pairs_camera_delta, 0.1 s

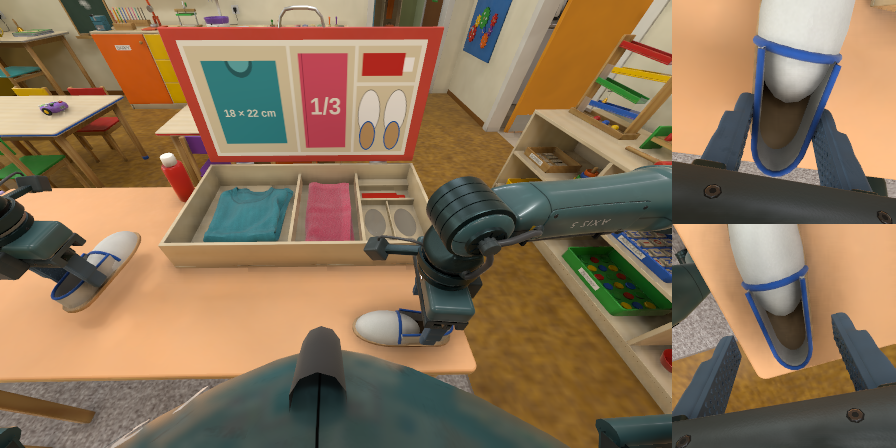R 139 140 384, 5 70 71, 9 -71 70, 69. L -423 89 402, 1 65 76, 100 2 -3, 43. Base. Head -3 45. Camera 449, 0 -71 -71

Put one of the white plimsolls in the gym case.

R: position x=-1 y=+2 z=+1 rotation rx=-0.2 ry=-0.6 rz=-0.2 | L: position x=+0 y=+0 z=+0 grip=-5 | base forward=+0 left=+0 turn_left=+0.0 | head pan=+0.1 tilt=+0.0
